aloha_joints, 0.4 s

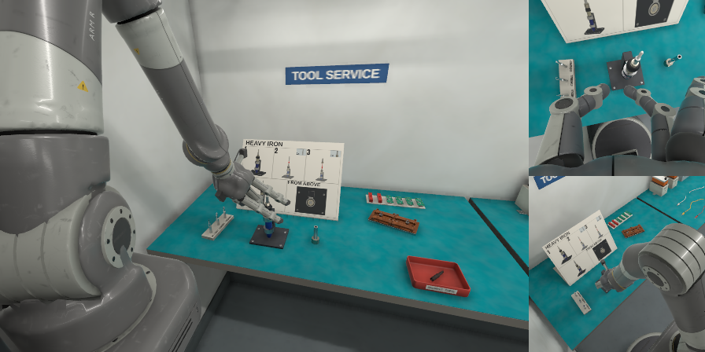R joints -20 21 -21 140 10 -11 102, 542 -34 174, 51 -13 -85, -25 -97 0, 23, tips 0 -24 175, 30 122 159, 0 22 178, -30 124 157. Torso joints 826. Base. Camera -97 -284 590, 87 26 -43, 26 -96 -5
[-0.340, 0.359, -0.359, 2.439, 0.182, -0.193, 1.772, 0.15, 0.000, -0.024, 0.175, 0.030, 0.122, 0.159, 0.000, 0.022, 0.178, -0.030, 0.124, 0.157, 0.826, 0.000, 0.000, 0.000]

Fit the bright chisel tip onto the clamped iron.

[-0.620, 0.489, -0.362, 2.423, 0.417, -0.399, 1.823, 0.16, 0.000, -0.024, 0.175, 0.030, 0.125, 0.156, 0.000, 0.022, 0.178, -0.030, 0.125, 0.157, 0.826, 0.000, 0.000, 0.000]
